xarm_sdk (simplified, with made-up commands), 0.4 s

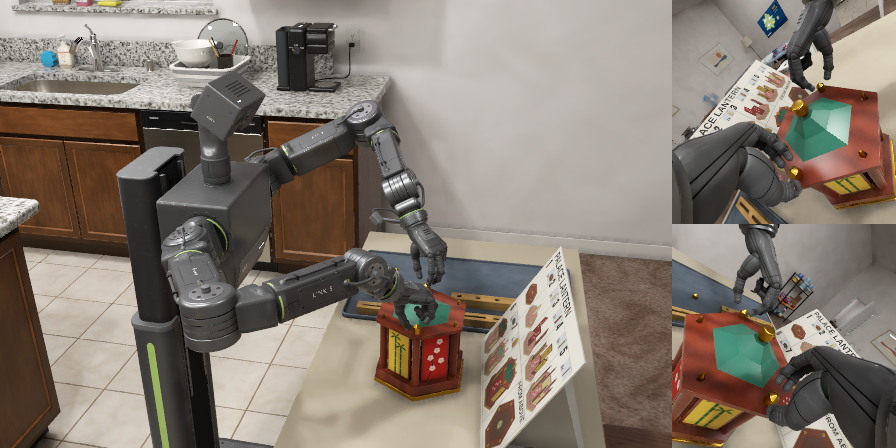R 533 -187 187, 14 10 -99, 74 65 17, 24, tips 13 21 104, 20 58 105, 5 58 106, -9 35 54, -18 33 50. L 529 -13 190, 3 -4 -100, -76 64 -5, 23, tips 13 -21 104, 20 -57 106, 5 -57 106, -8 -34 55, -18 -33 50. Base. Camera 678 -1396 979, -22 88 -43, 97 24 -2
right.set_servo_cartesian([533.1, -186.7, 186.6, 170.3, 0.9, 130.8])
right.set_gripper_position(258)
right.move_thumb(12.6, 21.0, 104.5)
right.move_index(20.3, 58.0, 105.4)
right.move_middle(4.9, 57.9, 105.6)
right.move_ring(-8.6, 34.9, 54.2)
right.move_little(-17.6, 32.5, 49.7)
left.set_servo_cartesian([529.5, -13.2, 189.9, -177.2, -0.5, -130.1])
left.set_gripper_position(248)
left.move_thumb(12.8, -21.3, 104.3)
left.move_index(20.3, -57.4, 105.7)
left.move_middle(5.0, -57.3, 105.6)
left.move_ring(-8.0, -33.6, 55.1)
left.move_little(-17.9, -32.7, 50.0)
base.move(0.0, 0.0, 0.0)

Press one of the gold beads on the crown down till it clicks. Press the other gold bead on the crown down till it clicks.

right.set_servo_cartesian([521.5, -196.6, 195.0, 180.0, 0.0, 130.8])
right.set_gripper_position(259)
right.move_thumb(12.5, 20.7, 104.7)
right.move_index(20.2, 58.1, 105.4)
right.move_middle(4.8, 58.4, 105.6)
right.move_ring(-8.6, 34.4, 54.5)
right.move_little(-18.0, 32.6, 49.2)
left.set_servo_cartesian([521.3, -3.9, 195.2, -180.1, -0.2, -130.0])
left.set_gripper_position(249)
left.move_thumb(13.0, -21.5, 104.4)
left.move_index(20.3, -57.5, 105.7)
left.move_middle(4.9, -57.4, 105.5)
left.move_ring(-8.1, -33.8, 55.1)
left.move_little(-17.8, -32.4, 49.5)
base.move(0.0, -0.1, 0.0)
